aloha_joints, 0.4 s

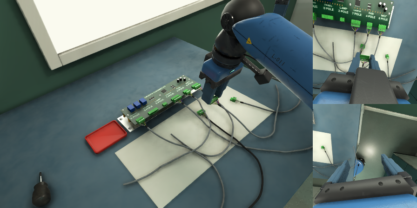R joints -11 39 67 0 -105 160, 645 -104 175, 1 0 -100, 52 -86 0, 94. L joints 0 10 94 -2 -92 9, 545 222 81, 22 3 -98, 15 -99 0, 30. Torso joints 765. Camera 206 530 459, 69 -29 -67, -46 -88 -9
[-0.002, 0.174, 1.649, -0.033, -1.602, 0.153, 0.32, -0.195, 0.681, 1.164, 0.001, -1.835, 2.792, 1.00, 0.765]

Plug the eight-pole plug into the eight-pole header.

[0.197, 0.269, 1.522, 0.005, -1.567, -0.021, 0.01, -0.195, 0.682, 1.163, 0.001, -1.834, 2.792, 1.00, 0.765]
